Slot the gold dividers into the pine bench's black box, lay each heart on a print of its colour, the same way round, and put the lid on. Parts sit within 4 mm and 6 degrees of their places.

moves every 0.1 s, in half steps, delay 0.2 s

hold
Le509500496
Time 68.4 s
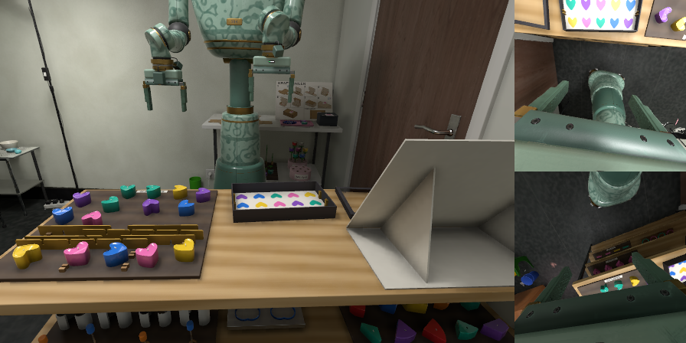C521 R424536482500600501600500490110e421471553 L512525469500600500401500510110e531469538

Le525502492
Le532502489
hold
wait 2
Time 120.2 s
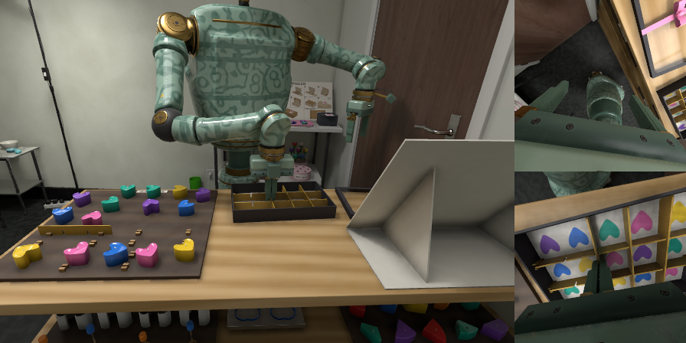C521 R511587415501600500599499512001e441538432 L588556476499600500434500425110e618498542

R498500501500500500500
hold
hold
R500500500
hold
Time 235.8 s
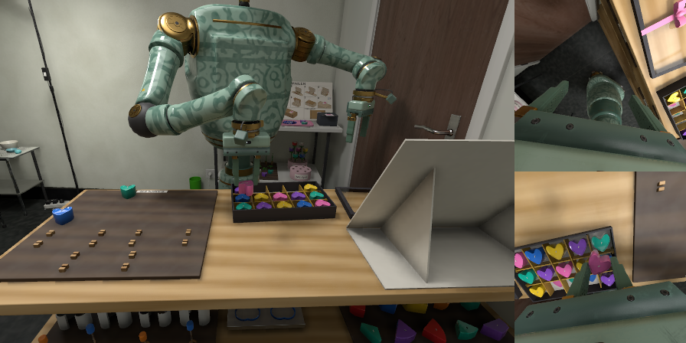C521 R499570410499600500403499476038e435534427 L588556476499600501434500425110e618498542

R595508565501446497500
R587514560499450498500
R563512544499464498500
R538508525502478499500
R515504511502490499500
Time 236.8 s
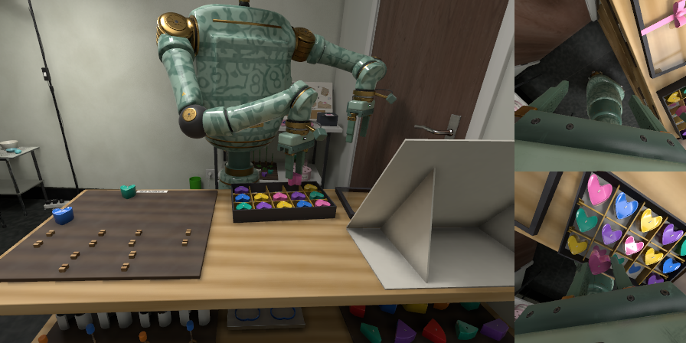C521 R528573430499600500432500427038e459535434 L588556476499600501434500425110e618498542

R498532501
R500534500e497518520
R500528500
R499520503
R498512501
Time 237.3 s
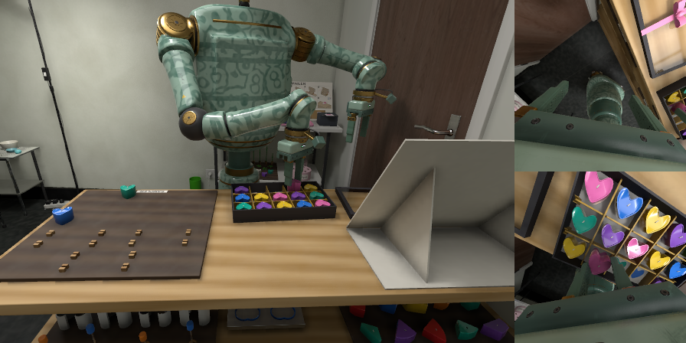C521 R528580430499600501431500427038e458538437 L588556476499600501434500425110e618498542

R498508501499500498503
hold
R501500502500500500500
hold
hold
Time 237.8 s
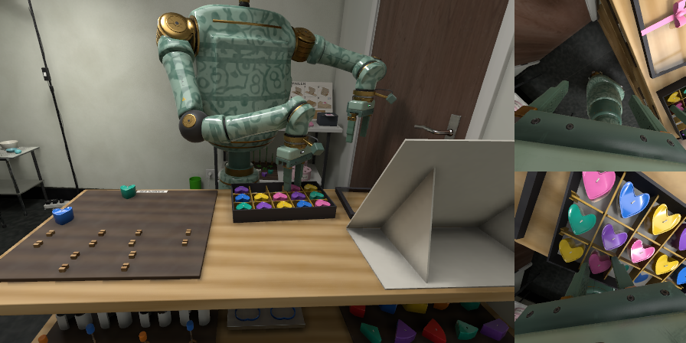C521 R528583430500600500431500427041e457540439 L588556476499600501434500425110e618498542

hold
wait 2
R497484499
R493468499
R476456499
R452452498
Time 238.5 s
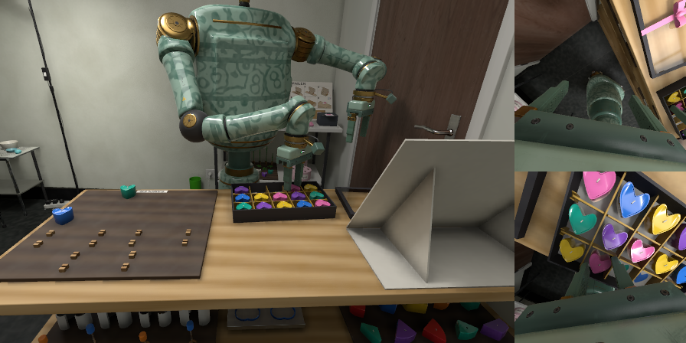C521 R528581430500600500431500427041e457539437 L588556476499600501434500425110e618498542

R418468494e422482456
R392488494501498502510e394486461
R375498495e378492480
R369502495e369494497
R369502495e368488510
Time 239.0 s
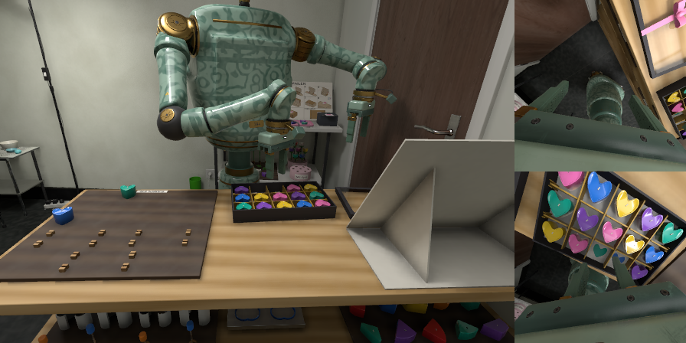C521 R512573429500600500432500427051e442536430 L588556476499600501434500425110e618498542

R366502494e364480521
R368500493e366472531
R366500494
R369502495
R368502493
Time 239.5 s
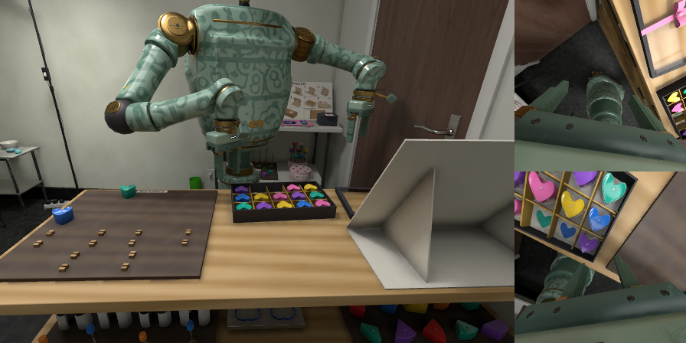C521 R474573427500600500432501427051e399530436 L588556476499600501434500425110e618498542

R366500494e374396547
R370500494500498500500e392366537
R390502495
R410502496
R423504497501498502500e507312448
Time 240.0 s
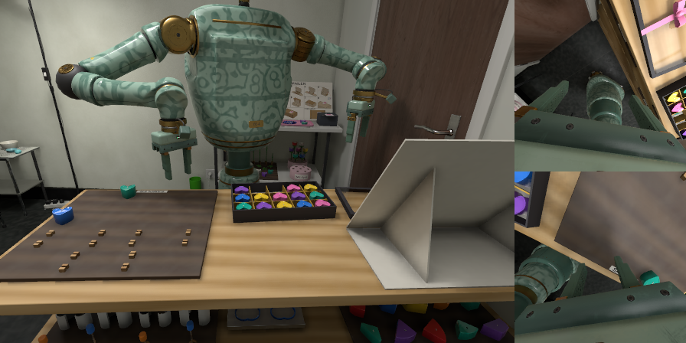C521 R439573425500600500433500426051e370499445 L588556476499600501434500425110e618498542

R419508496500498500500e534334450
R401512495e537364470
R410510496e526416490
R438508497e514458497
R471504499
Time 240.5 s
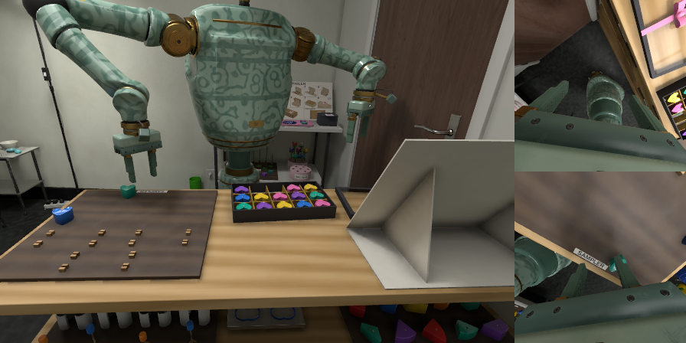C521 R415575424500600500434500425051e375460435 L588556476499600501434500425110e618498542

R490502502
hold
hold
R500510500
R499518498500498500500
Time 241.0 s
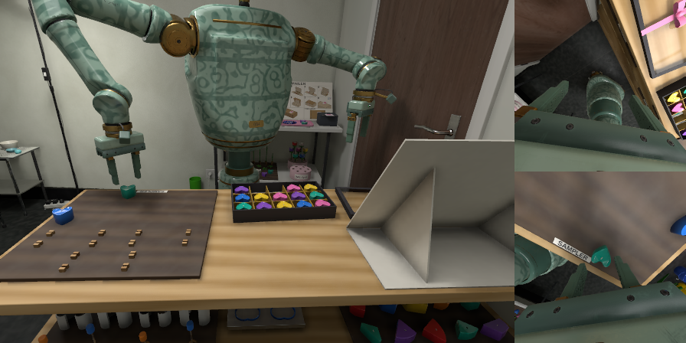C521 R409576423500600500433500425051e376458435 L588556476499600501434500425110e618498542

R499522498
R497520499
R498516501
R500510500
hold
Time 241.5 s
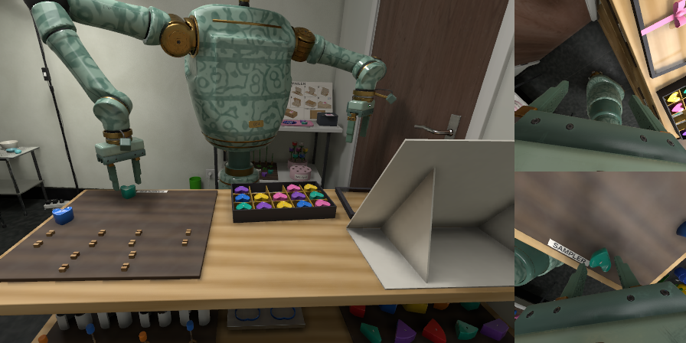C521 R409581423500600500434500425051e374465436 L588556476499600501434500425110e618498542

hold
R500500500500500500485
hold
hold
hold
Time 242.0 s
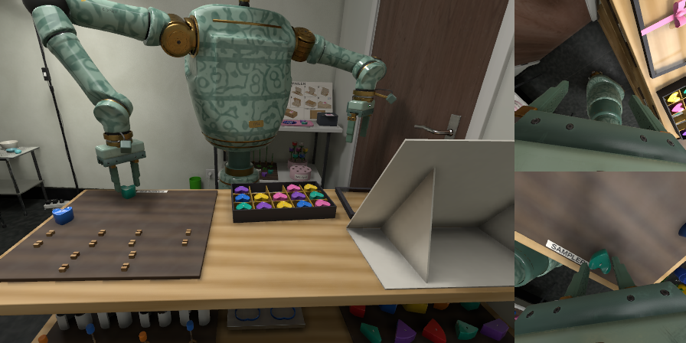C521 R409582423500600500434500425038e373466436 L588556476499600501434500425110e618498542

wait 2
R501484502
R503466501500502500500
R509448501500508500500
R518442501500516500500
R542456502500538500500
